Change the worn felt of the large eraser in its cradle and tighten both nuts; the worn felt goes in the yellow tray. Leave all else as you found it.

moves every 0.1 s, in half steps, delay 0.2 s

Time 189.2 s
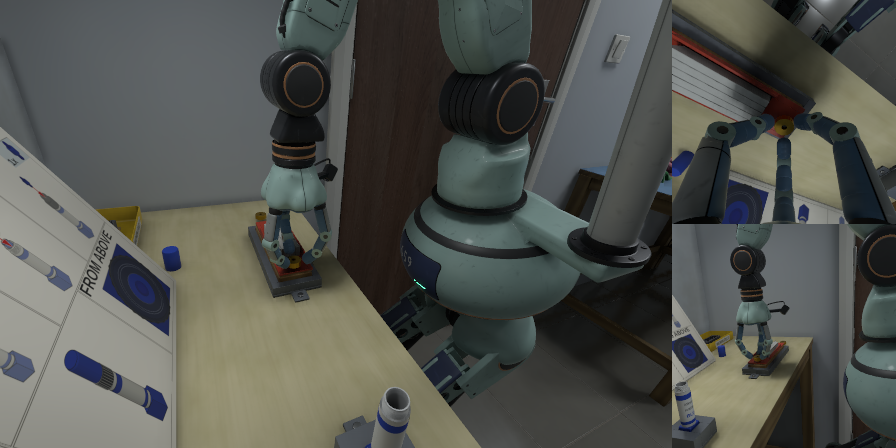C527 R486568354500600500544500410027t500479646i519511647m482511647e520427369

R500500500500388500500
R500506500500388500500
R500512500500398500500
R500508500498438499500
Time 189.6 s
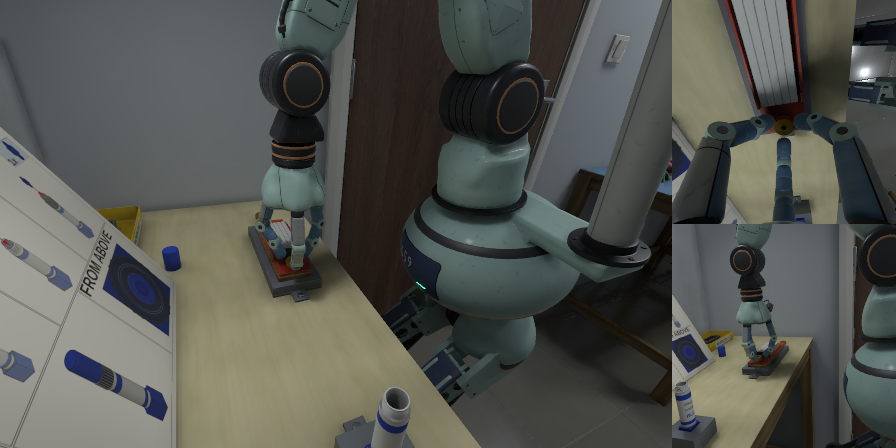C527 R486568354500600500596500473027t500479646i519511647m482511647e520427369

R500502500497476501500
hold
hold
R500502500500504500500t500504500i495497500m505497500
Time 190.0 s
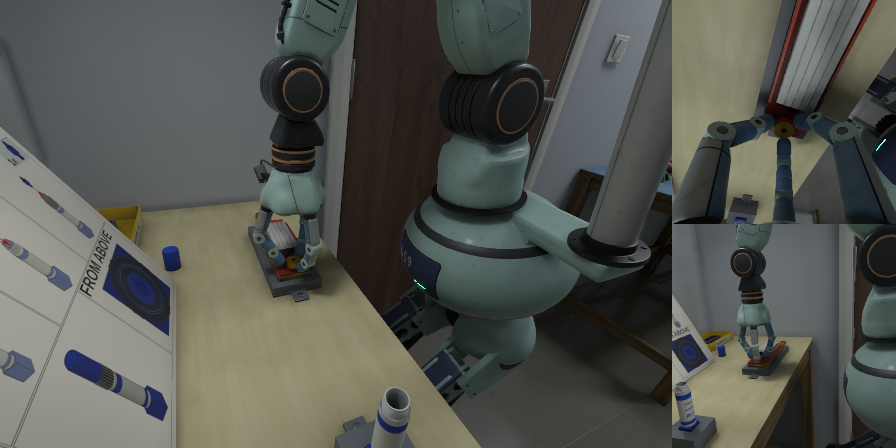C527 R486569354500600499597500522027t500479646i519511647m482511647e518428369

R500502500501506498500
R500500500501514498500t500504500
R500500500500528500500t500501499i497498498m504498498
R499500502502564501500t500505498i493496496m508495496
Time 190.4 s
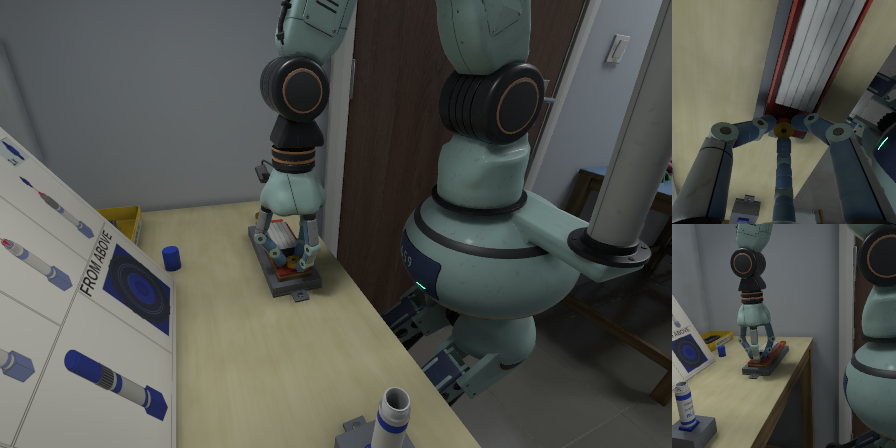C527 R486570354500600500598500520022t500481647i516509647m484509647e518428369

R499500502502596501500t500506497i491496495m509494495
R500500500500610500500
R500500500500614500500t500506497i490496495m510493494
R500500500500614500500t500507497i489495495m511492494
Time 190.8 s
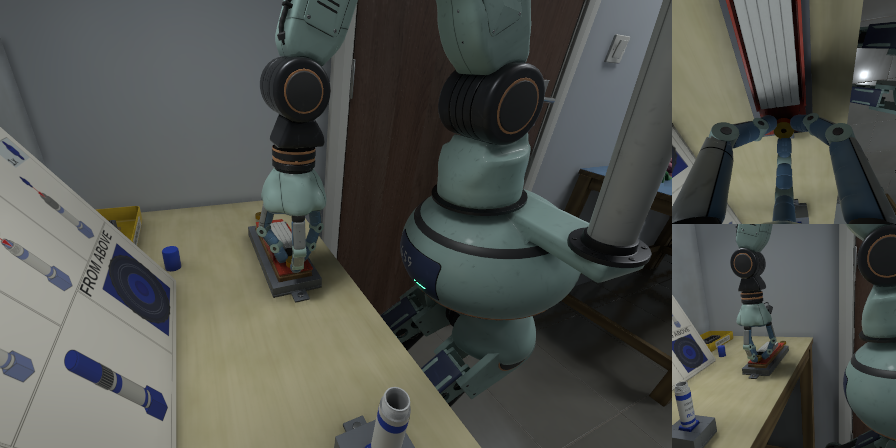C527 R486570354500600500594500466020t500482646i515508647m484509647e518428369

R500500500500614500500t500507497
R499498502501612498500
R499498502501612498500
R500500500500612500500i489495494
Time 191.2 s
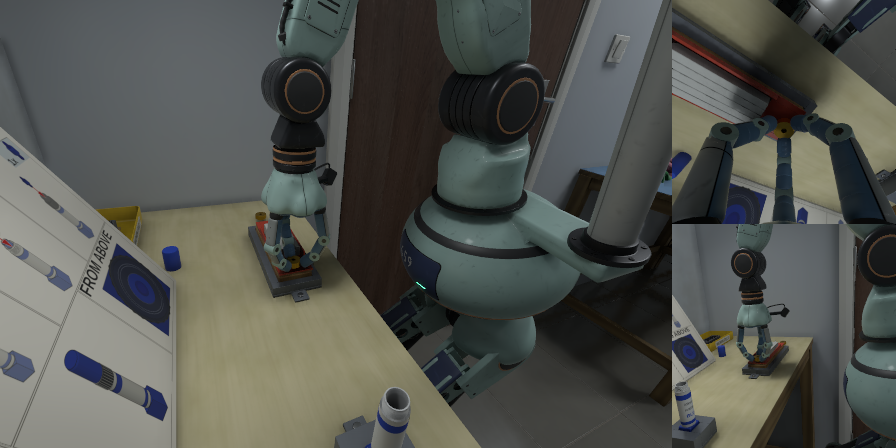C527 R486570354500600500535500406020t500482646i515509647m485509647e518428369

R500500500500612500500
R499500502501614498500
R499500502501614498500
R500500500502612501500
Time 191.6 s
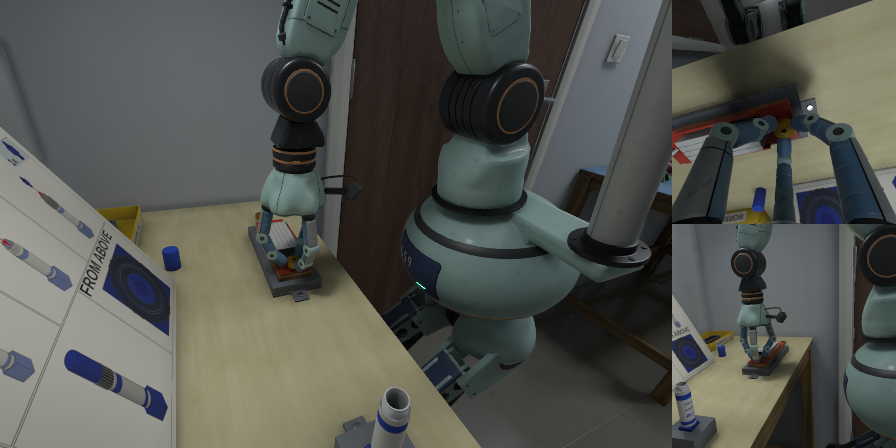C527 R486570354500600500453500412020t500482646i515509646m485509647e518428369

R500500500502612501500
R500498500500612500500
R499498502500612500500
R499500502500614500500
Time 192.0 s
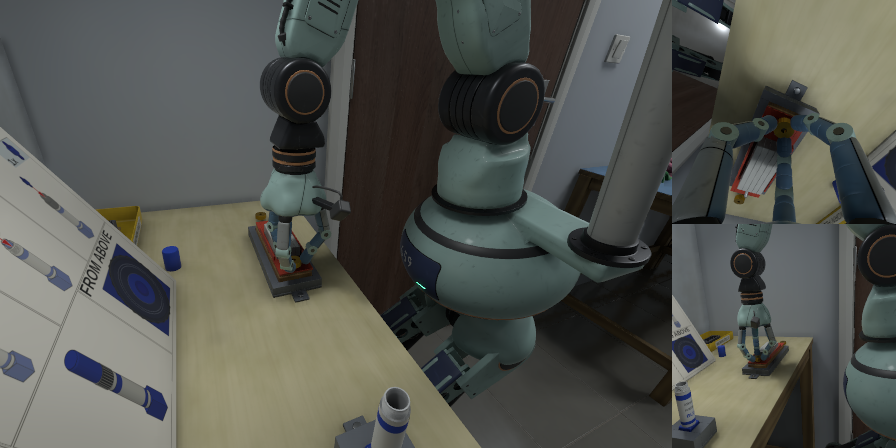C527 R486570354500600500403500478019t500482646i516508646m485509647e518428368

R500500500500614500500i489497495m506491495
R500500500500614500500t500509496i487497495m507491495
R500500500500614500500
R500500500500614500500i489496495m510493494
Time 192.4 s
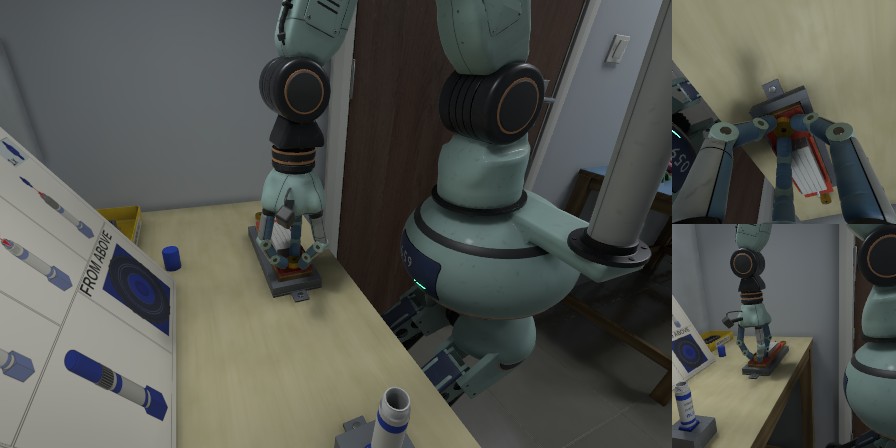C527 R486570354500600501419500558020t500482646i516508646m485508647e518428369

R502500501500612500500
R502500501500612500500
R500498500500606500500
R500498500500566500500
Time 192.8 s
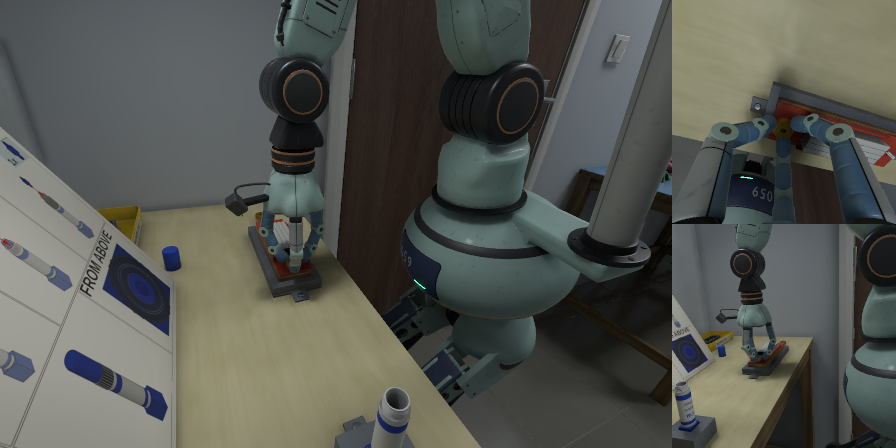C527 R486570354500600500480500598019t500482646i515509646m484508647e518428369

hold
Rt500507497i491497496m510493495
R500500500500500500500t500508496i489496495m511492494
hold
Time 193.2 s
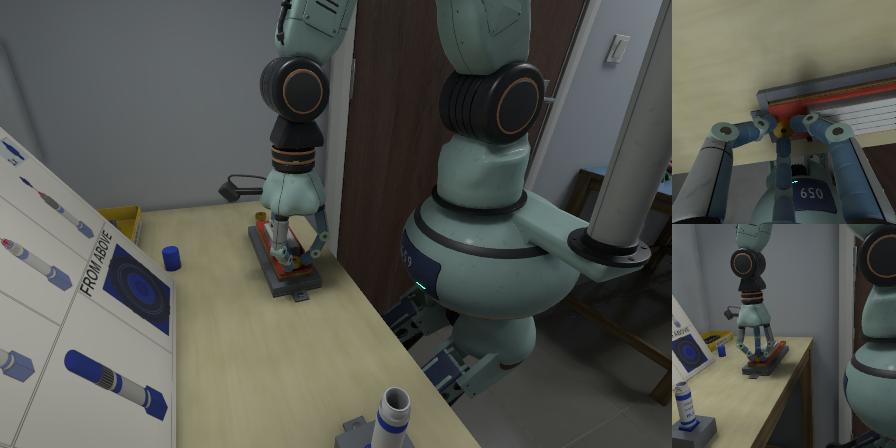C527 R486570354500600500530500595019t500482646i515508646m484509647e518428369

hold
R500498500500498500500t500506498i492497497m508494496
R500498500500494500500t500502499i497499499m503498499
R500496500500478500500t500499500i501500500m499501500
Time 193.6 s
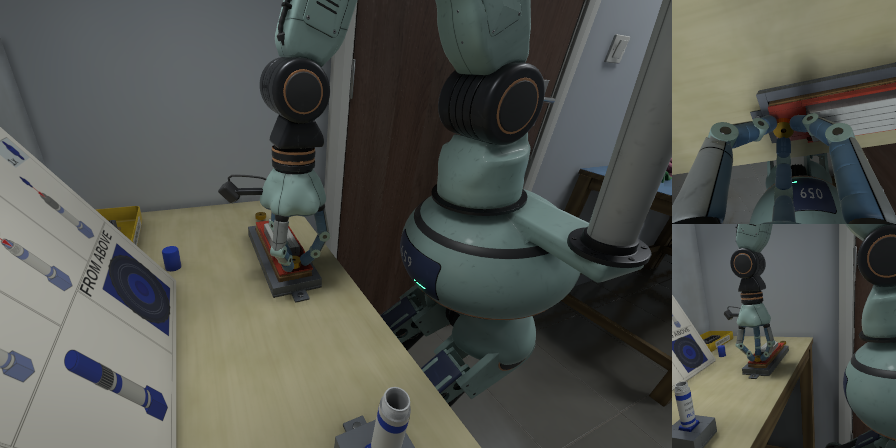C527 R486570354500600500530500595019t500482646i515508646m484508647e518428369

R500494500500458500500t500498500i502501500m498501500
R500492500498428499500
R500492500498402499500
R500494500500390500500i502501500m499501500
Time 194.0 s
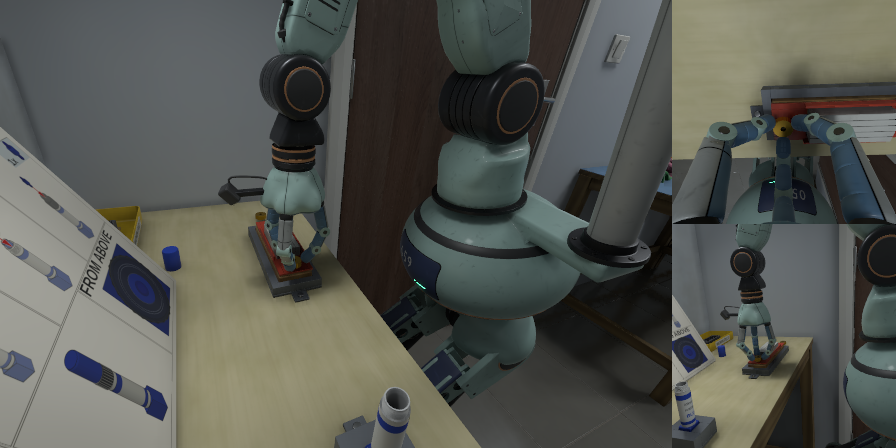C527 R486569354500600500507500600023t500480646i516509647m482509647e519427369

R500498500500390500500
R500500500500390500500
R500500500500390500500t500499500
R500500500498388499500
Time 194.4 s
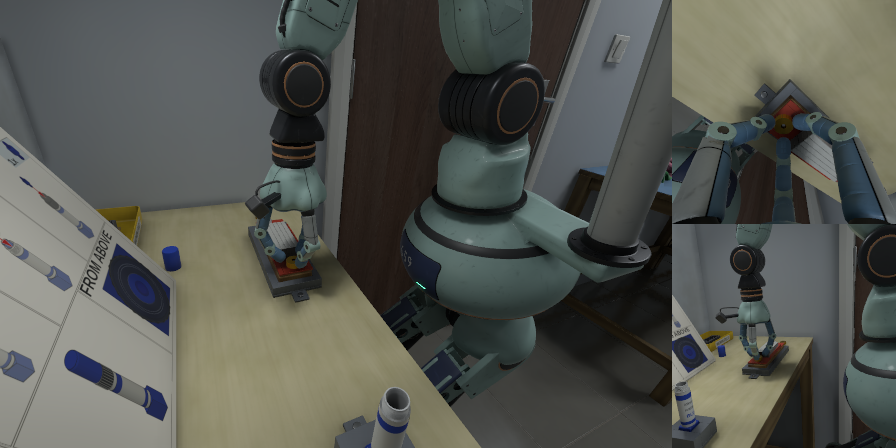C527 R486568354500600500432500573026t500479646i518510647m482510647e520427369

R500500500498388499500
R500500500500390500500
R500500500500388500500
R500500500500388500500
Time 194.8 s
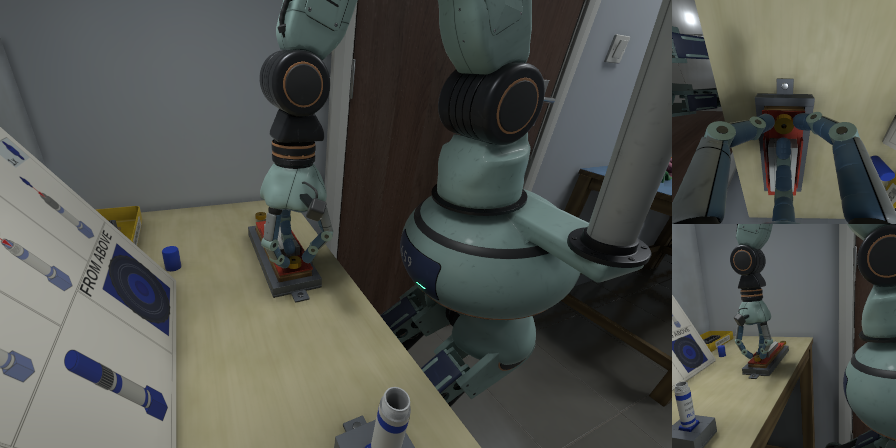C527 R486568354500600500400500499027t500479646i518510647m481510647e520427369

R500500500500390500500
R500500500500388500500
R500500500498386499500
R500500500498388499500
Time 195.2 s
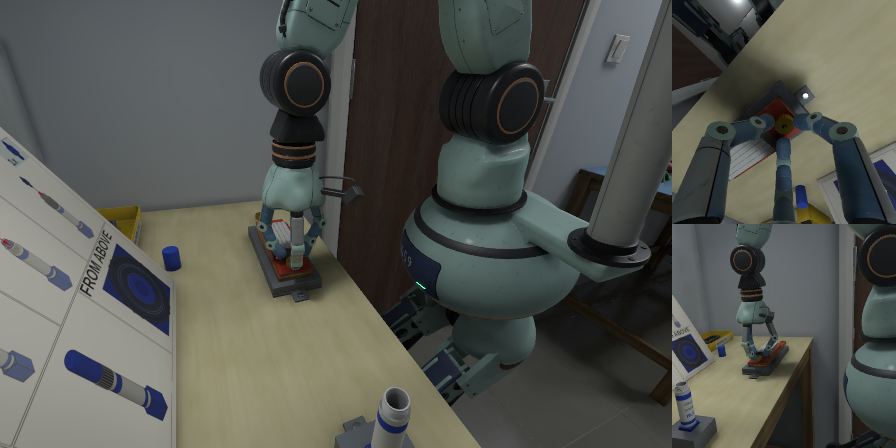C527 R486568354500600500427500432027t500479646i518510647m481510647e520427369

R500500500500390500500
R500500500499390502500
R500500500499388502500
R500500500500390500500
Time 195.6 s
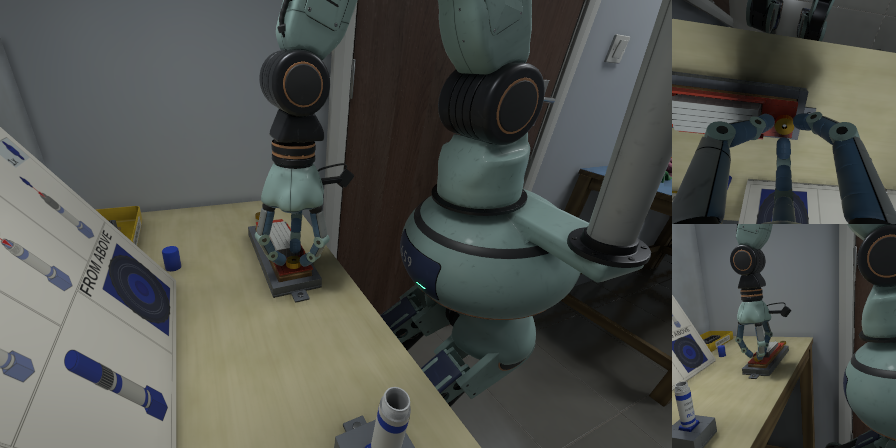C527 R486568354500600500513500401027t500479646i518510647m481510647e520427369

R500500500500388500500
R500500500500388500500
R500500500500388500500
R500508500500390500500
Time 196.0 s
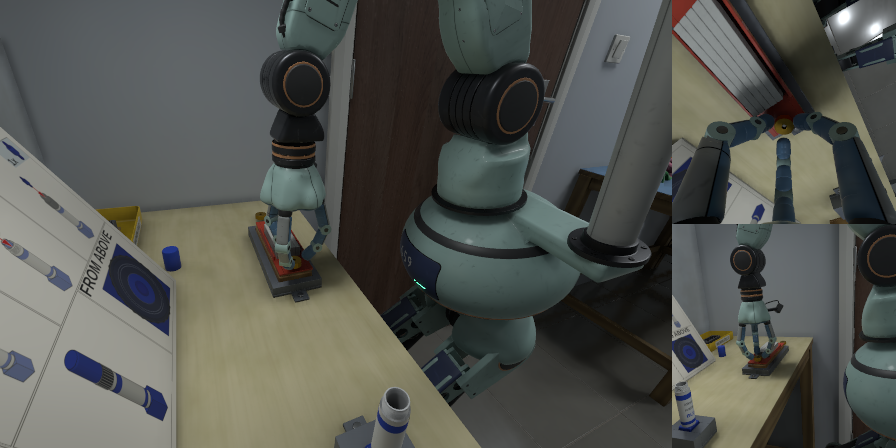C527 R486568354500600500583500444027t500479646i518510647m481510647e520427369

R500514500500396500500
R500510500500434500500
hold
hold
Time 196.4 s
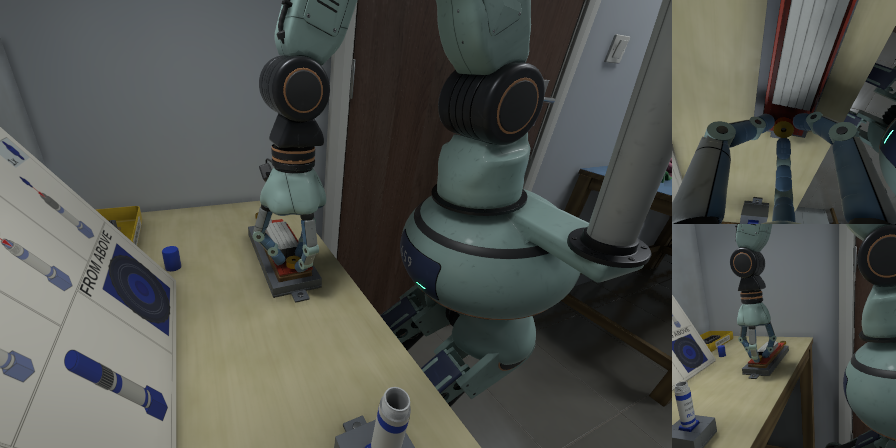C527 R486570354500600501598499518027t500479646i518510647m481510647e518428369

hold
Rt500504500i495498500m505498500
R500500500500504500500
R500500500500514500500t500504501i495498500m505498500
R500500500500530500500t500501499i498499498m503498498
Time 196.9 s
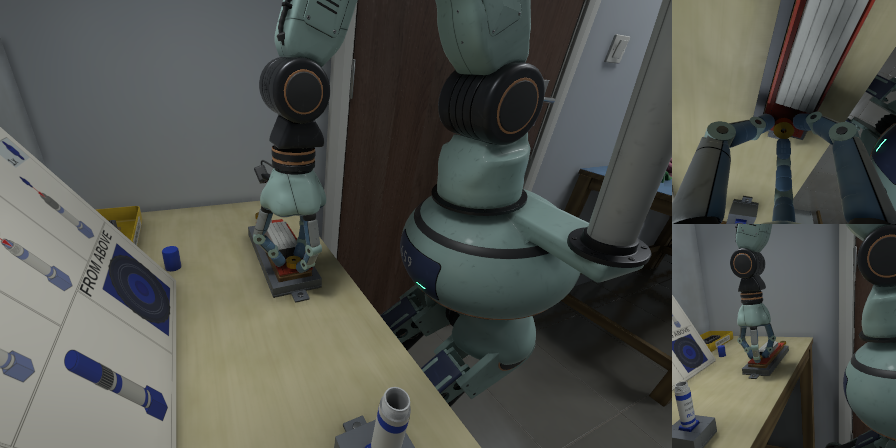C527 R486570354500600500598500521025t500479646i518510647m482510647e518428369

R500500500500564500500t500504498i493496496m507495496
R500500500500596500500t500506497i491495495m509494495
R499500502500610500500t500506497i491496496
R499500502500612500500t500507497i490496496m510494495
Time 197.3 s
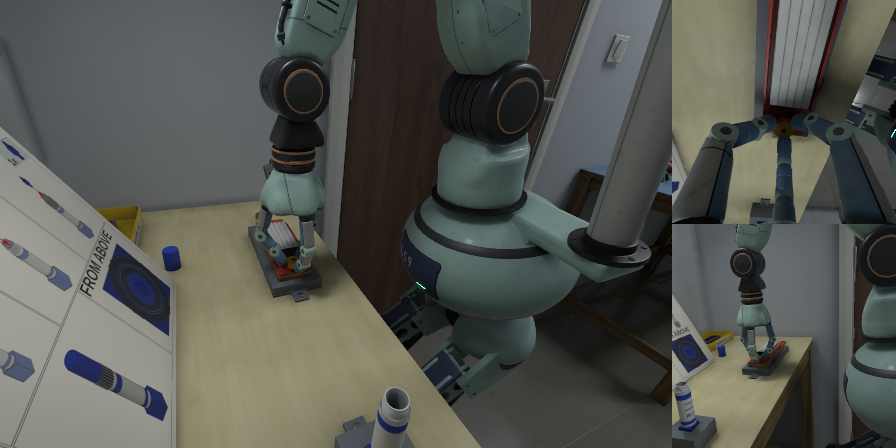C527 R486570354500600500600500495021t500481647i516509647m484510647e518428369

R500500500500614500500t500507497i489495495m511492494
R500500500500614500500t500507497
R500498500501614498500
R500498500501612498500
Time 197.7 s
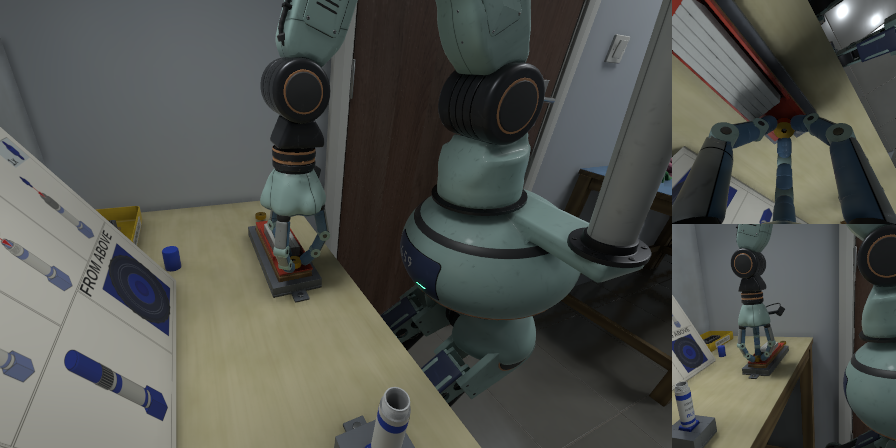C527 R486570354500600500563500423020t500482646i515509646m485509647e518428369

R499500502502612501500
R499500502502612501500
R500500500500614500500
R500500500500614500500
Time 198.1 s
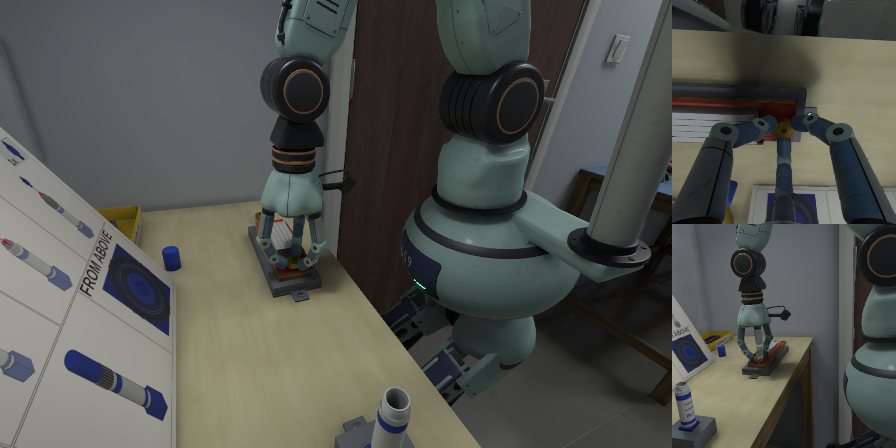C527 R486570354500600500484500401020t500482646i515509647m485509647e518428369

R499500502500616500500
R499498502500616500500
R500498500500614500500
R500500500500612500500
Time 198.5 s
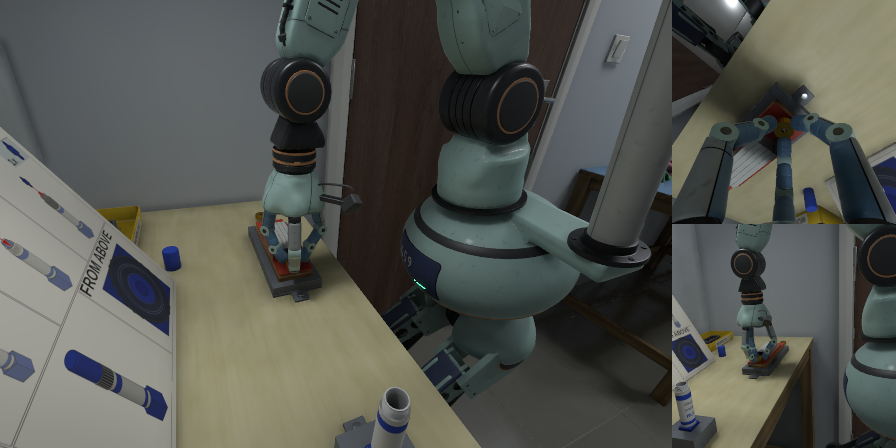C527 R486570354500600500415500448020t500482646i516508647m485509647e518428369

R499500502500612500500
R502500501500614500500i488497495m506491496
R500500500498614499500t500508496i487497494m507491495
R500500500498612499500
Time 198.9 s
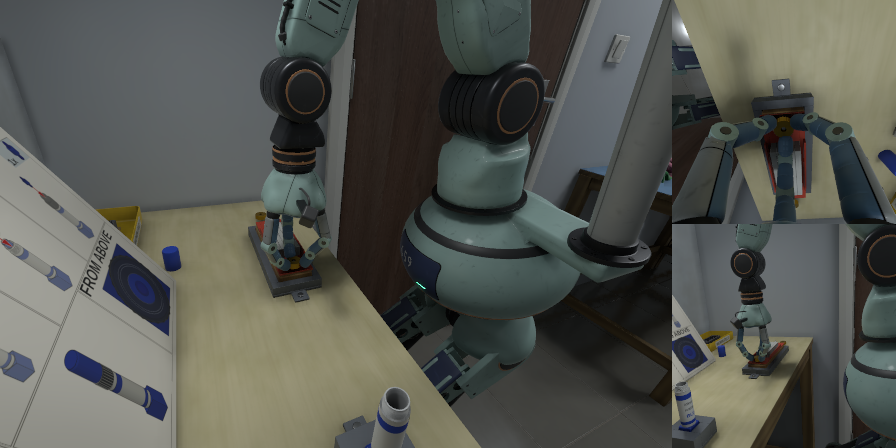C527 R486570354499600501405499530019t500481646i516508647m487510646e518428369

R500500500500612500500i489495494
R502500501500612500500i490495495m510493495
R502498501500612500500
R500498500500606500500
